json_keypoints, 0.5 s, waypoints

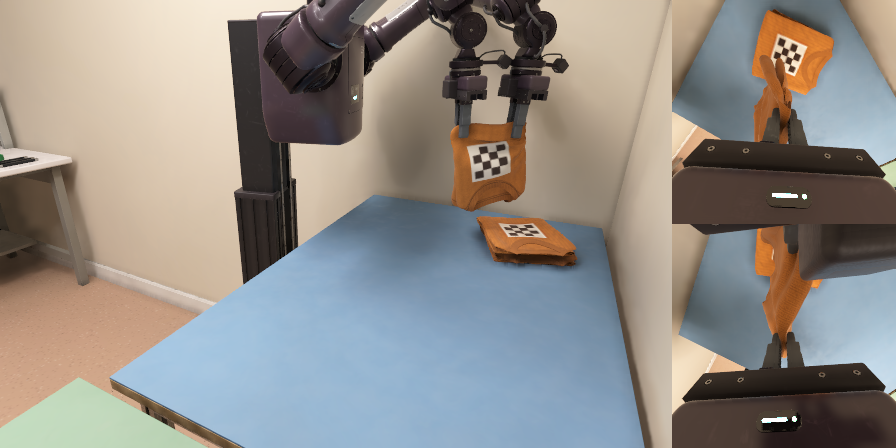R 382 -1 280, 5 2 -100, 44 -90 0, 7. L 496 23 281, -5 -2 -100, 44 -90 0, 10. Base. Camera 354 -986 431, -25 90 -37, 96 26 0
{"right": {"points": [376.7, -3.5, 400.3, 376.2, 11.5, 280.5, 388.4, -13.1, 280.5]}, "left": {"points": [501.4, 25.4, 400.5, 502.4, 8.9, 280.6, 488.9, 36.1, 280.6]}, "base": [0.0, 0.0, 0.000]}

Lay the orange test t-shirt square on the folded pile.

{"right": {"points": [377.2, -1.5, 400.1, 376.8, 12.9, 280.3, 388.6, -10.7, 280.3]}, "left": {"points": [502.3, 27.5, 400.2, 502.2, 13.2, 280.4, 490.9, 35.7, 280.4]}, "base": [0.1, -0.1, 0.000]}
